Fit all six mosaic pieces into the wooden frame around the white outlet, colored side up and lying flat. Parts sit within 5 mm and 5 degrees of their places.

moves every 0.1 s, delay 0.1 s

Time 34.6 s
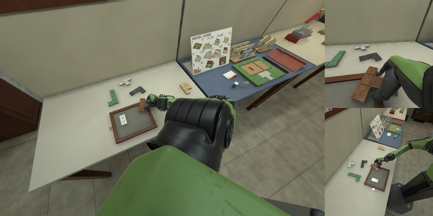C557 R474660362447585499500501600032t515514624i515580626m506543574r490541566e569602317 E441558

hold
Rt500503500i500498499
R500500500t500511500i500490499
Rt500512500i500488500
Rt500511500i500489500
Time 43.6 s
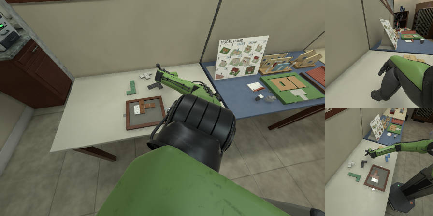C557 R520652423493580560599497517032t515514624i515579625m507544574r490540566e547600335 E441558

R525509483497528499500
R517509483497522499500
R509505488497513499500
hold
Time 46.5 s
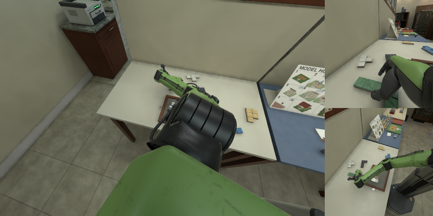C557 R531658415515582555598497479032t515514624i515579625m507544574r490540566e539604335 E441558

R500514500
R499509500500500502500
R499504500500500501500
hold
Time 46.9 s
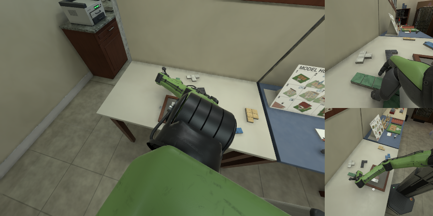C557 R532664415512583555598500479032t515514624i515579625m507544574r490540566e538605334 E441558

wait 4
R501499500
hold
hold
hold
R500501499t500504500i500498500
Rt500509499i500492499m500500499r500500498
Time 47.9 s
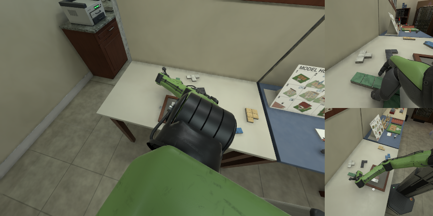C557 R532665415512583555598500479031t515515624i515579625m507544574r490540566e537605334 E441558

Rt500508500i500493500m500500501r500501500
Rt500511500i500489500m500500501r500500501
Rt500498501i500490501r500500501
Rt500499500i500495500
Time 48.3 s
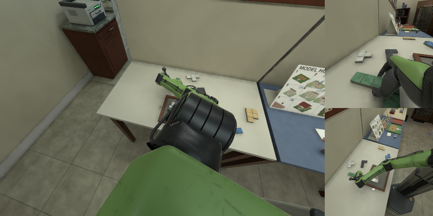C557 R532665415512583555598500479020t515522624i515571626m507544574r490540566e537605334 E441558

Rt501511498i501489497m500500498r500500498
Rt502524493i503482493m500500497r500500497
R499500500t503530491i504476491m500500497r500500497
R499498500m500500497r500500497
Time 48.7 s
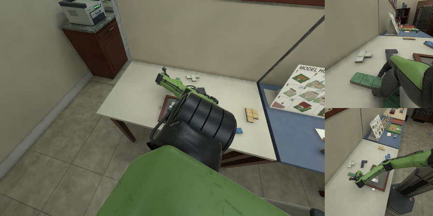C557 R532665415512583555598500479019t515523624i516569625m507544572r490540564e537605334 E441558

R500490499501500498500t502529491i503473490m500500497r500500497
R500481501501499497500m500500497r500500497
R500473507503493496500m500500497r500500497
R498471515504486496500
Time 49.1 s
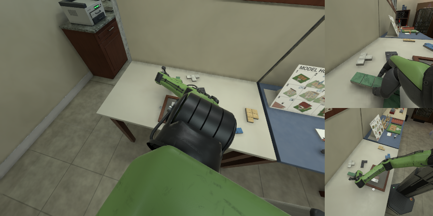C557 R532660416513582556598498480018t514523624i514569625m507544568r490540560e539604335 E441558

R497476521505478496500t504529491m500500497r500501497
R495483523504472496500
R493488522504469496500m500500497
R491489520504468496500m500501498r500501499
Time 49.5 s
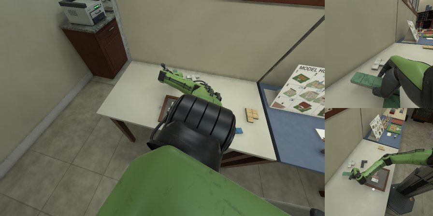C557 R530651424498578563599492512018t514523624i514569625m507544565r490541557e548599336 E441558

R491491518503468495500
R491492515502468495500
R491494512501468496500
R492496510500468496500
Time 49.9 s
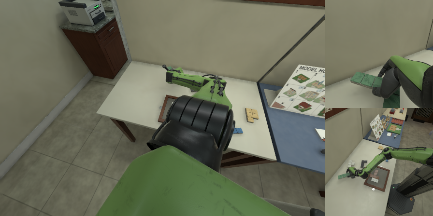C557 R525648431476576560583484554019t515523624i514569625m507545563r490542556e559590337 E441558

R494498507498469496500
R495499504497470497500
R497500500495472498500
R498501496494473498500
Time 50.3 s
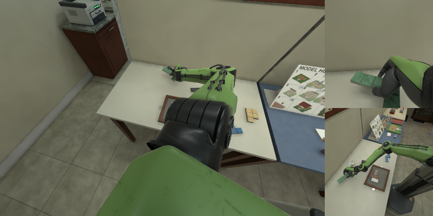C557 R522648433455580540548484586019t515523624i514569625m507545563r490542556e566576340 E441558

R500502492494474498500
R502502488494474498500
R503501485493473498500
R505501480493473498500
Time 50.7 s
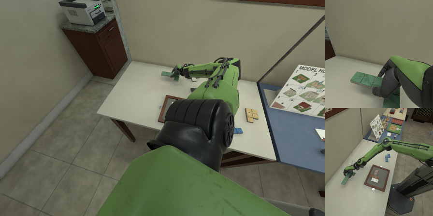C557 R522649428447584514512491599019t515523624i514569625m507545563r490542556e567570341 E441558

R507501475494473499500
R509501470495472500500
R512502462495471500500
R514504454495469500500
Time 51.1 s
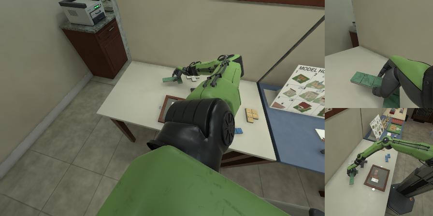C557 R525650417447584490478498597019t515523624i514569625m507545563r490542556e567568342 E441558

R517505448495469501500
R519506442496469503500
R521506439496470504500
R522505439497472504500
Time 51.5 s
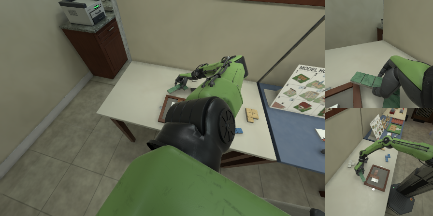C557 R533653395456582464439502579019t515523624i514569625m507545563r490542556e570568340 E441558

R520504448497478504500
R516503461497486503500
R510502477498493502500
hold
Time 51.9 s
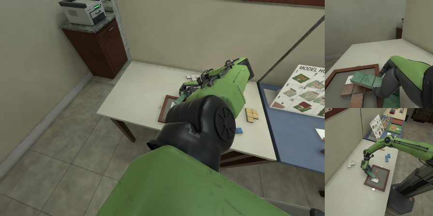C557 R541654376463579450420501560019t515523624i514569625m507545563r490542556e573569337 E441558

hold
hold
Rt502529491i505473491m500500499r500501500
hold
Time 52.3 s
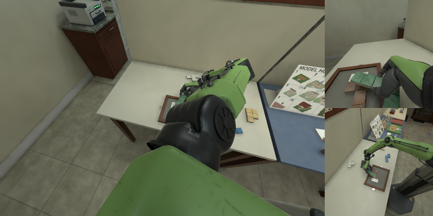C557 R541655375464578450419501559019t514523624i515569625m507545563r490542556e574569336 E441558

hold
R499499499
hold
Rt507528491
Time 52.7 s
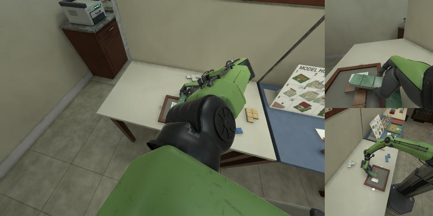C557 R541655375464578449419501559018t512524624i517569625m507545562r490543556e574569336 E441558

hold
B500500501
B495500509
B486500524
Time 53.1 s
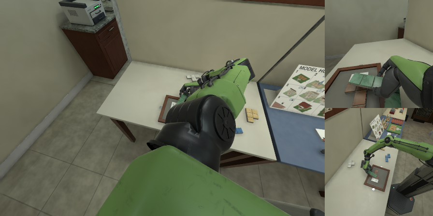C557 R541655375464578449419501559018t513524624i517569625m507545562r490543556e574569336 E441558

R499499499500500500500 B476499542
B468498557
R500499499t507528490 B462498567
R499499500 B459497570
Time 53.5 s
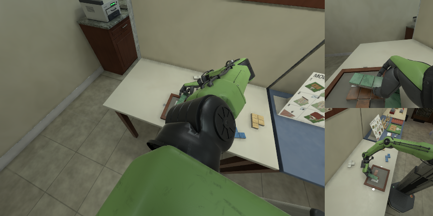C557 R541655375464578449419501559018t514524624i517569625m507545562r490543556e575569336 E441558

B460498569
B463498564
B469498554
B478499541
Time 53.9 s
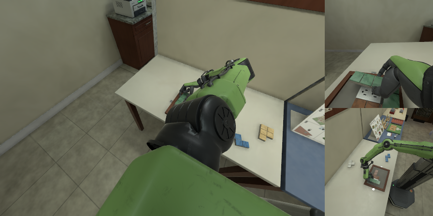C557 R540655375464578449419501559018t517524624i517570626m507545562r490543556e574569336 E441558

R500500500 B488500520
R501500501
Rt503527492i502472490
hold
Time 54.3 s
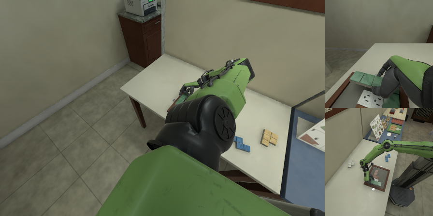C557 R541655375464578449419501559018t517524624i517570626m507545562r490543556e574569336 E441558

hold
hold
R500501500502499499500
R500502502504497498500
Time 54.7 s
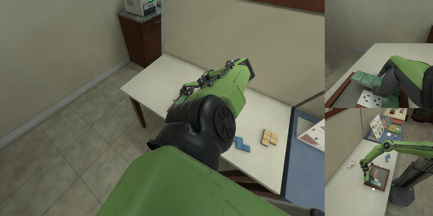C557 R541655375464578450419501559018t517524624i515569625m507545562r490543556e574569336 E441558

R499504502505497497500t502528490
R499505501505498498500
R500505499504499499500
R501504499503500500500
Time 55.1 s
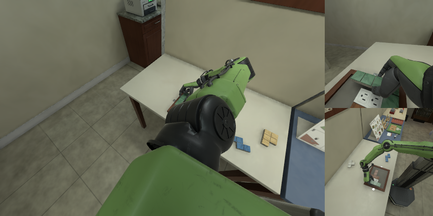C557 R541657376468583454417499556018t517524624i515570625m507545562r490543556e574568336 E441558

R500503500502500500500t501527491
R500502500502500500500
hold
hold
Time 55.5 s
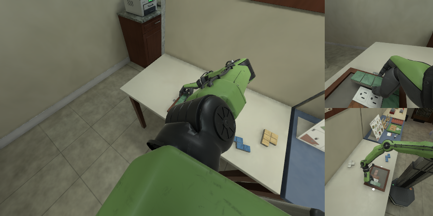C557 R541658376468584456417497556018t516524624i515570625m507545562r490543556e574569336 E441558

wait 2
R500500499
R500501499
R500501499501501501500t501527491
R500501499t500521494i503478493
R500501499t500507499i501492499
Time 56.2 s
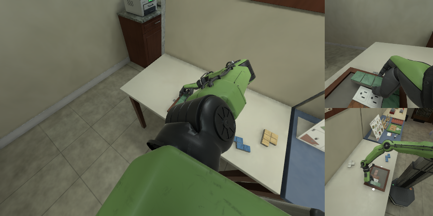C557 R541659376467584457418496557018t516524624i515570625m507545562r490543556e574569335 E441558

Rt501499500i500501500
Rt501498500i500502500
Rt501497500i500503500
Rt500495500i500504500m500500502r500499501
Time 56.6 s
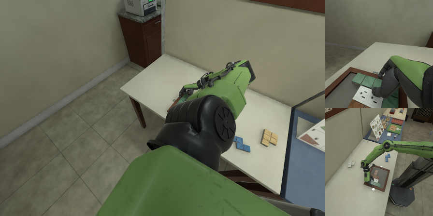C557 R541659376467584457418496557021t516522624i514571625m507545562r490543556e575570335 E441558

Ri501503500m500499506r500499505
Rt499498500m500498507r500499505
Rm500499507r500499505
Rm499500505r500499505
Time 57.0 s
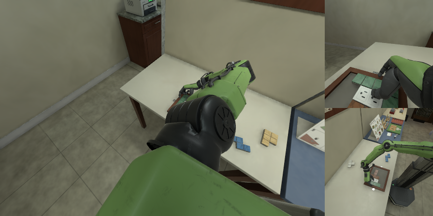C557 R541659376467584457418496557026t516518624i515575626m507543569r490542561e575570335 E441558

Rm499501504r500499504
hold
hold
Rt499501500
Rr500500501
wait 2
R496492509500499499500
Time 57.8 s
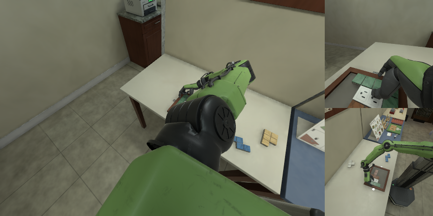C557 R541659376467584457418496557026t515518624i515575626m506544574r490541566e575570335 E441558

R491484520501499497500
R484483537506500493500
R479486549512502488500t500496500i500504500
R476488556517503485500t500495500
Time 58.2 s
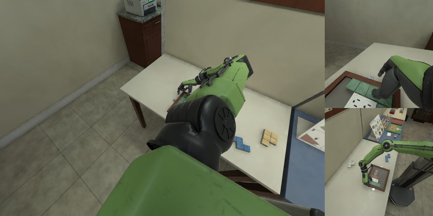C557 R538655384471587459417498556026t515519624i515575626m506544574r490541566e571566339 E441558

R477489557519505484500
R480492553521506485500
R483495547522507485500
R486497539522507486500
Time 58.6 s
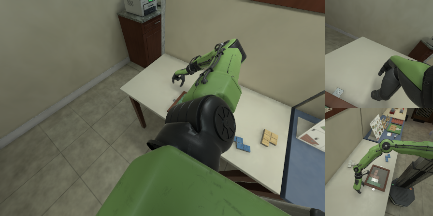C557 R530650407489598484421501561032t515514624i515579626m506544574r490541566e562557347 E441558

R488498532521507487500
R491500523520507488500
R494500516518507488500
R497501508517507488500
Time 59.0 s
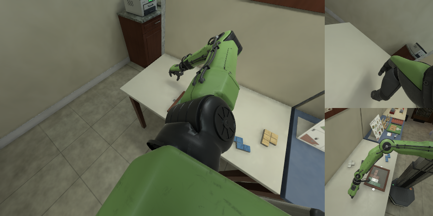C557 R525650422510598516428496569032t515514624i515579626m506544574r490541566e557552351 E441558

R500502502516507488500
R504504494515508489500
R508504488513509489500
R513505481511510489500
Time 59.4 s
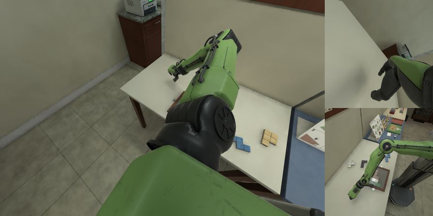C557 R526650424526591533433492574032t515514624i515579626m506544574r490541566e557552350 E441558

R517506475510511489500
R522508467508512489500
R525509462506513489500
R523510463503512490500
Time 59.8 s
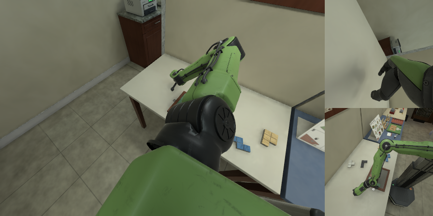C557 R533652414544581539444490582032t515514624i515579626m506544574r490541566e562557347 E441558

R518509469501509493500
R510506482500505496500
R504502493
hold
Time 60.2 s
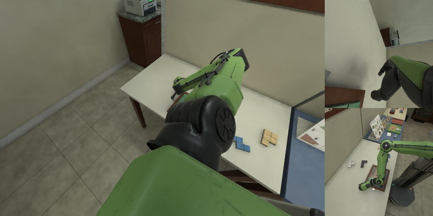C557 R541655402557574535454493589032t515514624i515579626m506544574r490541566e568564342 E441558

R500500500
hold
hold
B502500497
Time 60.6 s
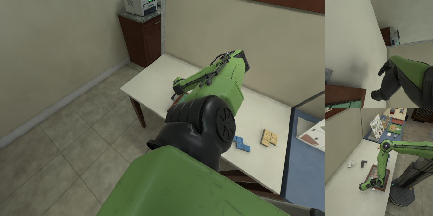C557 R541655402558574535455494589032t515514624i515579626m506544574r490541566e569564342 E441558

B507500489
B514500477
R500500500 B522499464
B530499452
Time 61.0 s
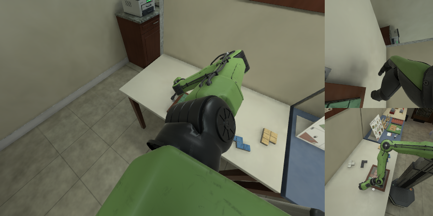C557 R541655402557574535455493589032t515514624i515579626m506544574r490541566e568564342 E441558

R500501500 B537498441
R500501501 B543497433
B548496425
R501500500 B552496421
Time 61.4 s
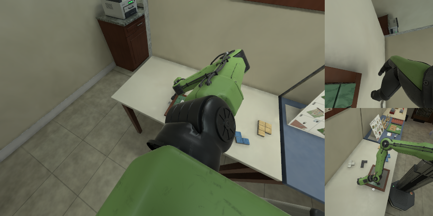C557 R541655402558574535455494589032t515514624i515579626m506544574r490541566e568564342 E441558

B554496417
B555495415
B555495414
B555495418
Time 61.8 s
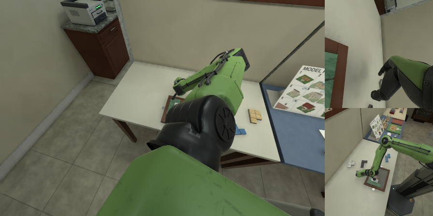C557 R542655402558574535455494589032t515514624i515579626m506544574r490541566e568563343 E441558

B552496423
B549496427
B544496434
B539497443
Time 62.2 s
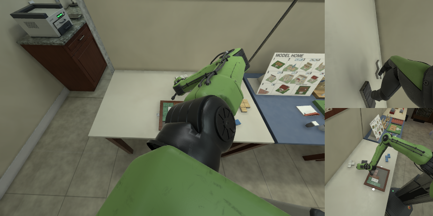C557 R542655401558574535455494589032t515514624i515579626m506544574r490541566e569563342 E441558

R500500500 B532498454
B525498465
B517499476
R500499499 B509499488
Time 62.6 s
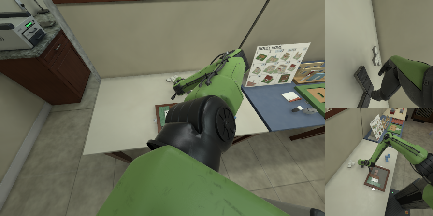C557 R542656401558574534455494589032t515514624i515579626m506544574r490541566e569564342 E441558

R499499500
hold
hold
hold
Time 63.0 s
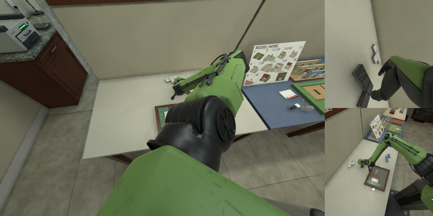C557 R541656402558574535455494589032t515514624i515579626m506544574r490541566e569565342 E441558

hold
R500501500 B500500500
R500506499498500500500
R499512499497500500500
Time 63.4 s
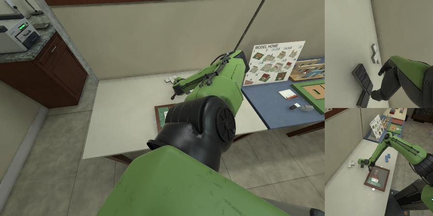C557 R541656402558574534455494589032t515514624i515579626m506544574r490541566e570566341 E441558

R499518499496500500500
R499519500496500500500
R499516500497500500500
R499510500498500501500
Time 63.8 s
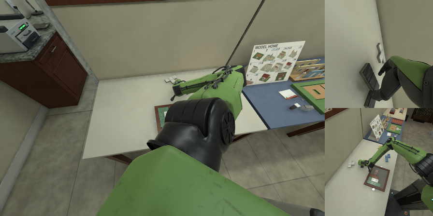C557 R541662401558576530455499589032t515514624i515579626m506544574r490541566e572577335 E441558

hold
hold
hold
hold
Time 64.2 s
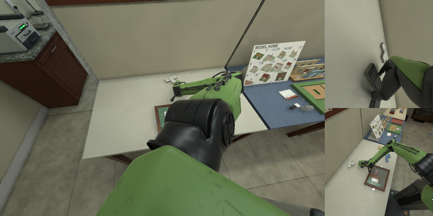C557 R541665401557577529455500589032t515514624i515579626m506544574r490541566e572580333 E441558

Rt500505500i499496500
Rt500513500i499488500
Rt500513500i500488500
Rt500511500i501487500
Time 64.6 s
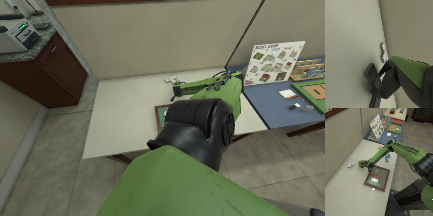C557 R541665401557577529455500589021t515522624i515572626m506544574r490541566e572580333 E441558

Rt501503499i501493498
Rt501514496i502483495m500500498r500500497
Rt502525492i504474491m500500497
Rt503529490i504473490r500500497
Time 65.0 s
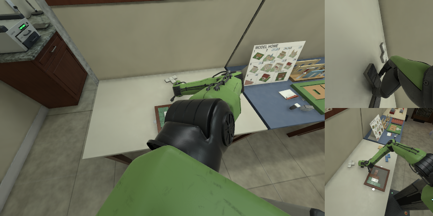C557 R541665401557577529455500589019t515522624i515569625m506544573r490541565e572580333 E441558

Rt503530490i504472490m500500497r500500497
R500494500501500499500m500500497r500500497
R500487500502500499500t502528491m500500497r500500497
R499483499503500500500m500500497r500500497
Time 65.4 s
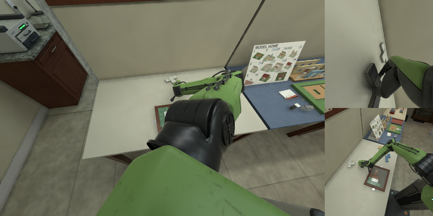C557 R541663401558576530455499589018t516523624i514569625m506544568r490541560e572577334 E441558

R498482498504500500500
R494478497506502500500t502529491m500500497r500501497
R491474493508505500500
R489477479508509500500m500501497
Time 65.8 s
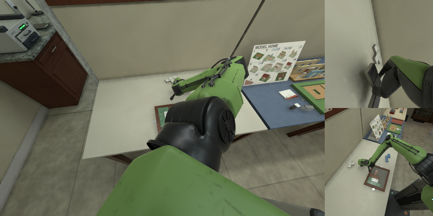C557 R539655401558574534456493590018t515523624i514569625m506544565r490541557e570568339 E441558

R492483463506513499500r500501499
R499492448502516499500
R507500441498516499500
R513507439495516500500
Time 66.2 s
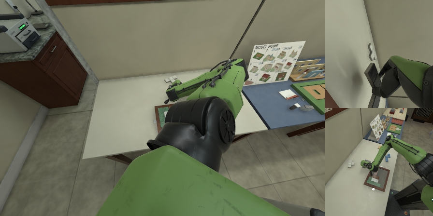C557 R538650385564572527473487596019t516523624i514569625m506545563r490542556e571570338 E441558

R516511442494515499500
R515512452494513499500
R512511464494509499500
R507507480496505499500
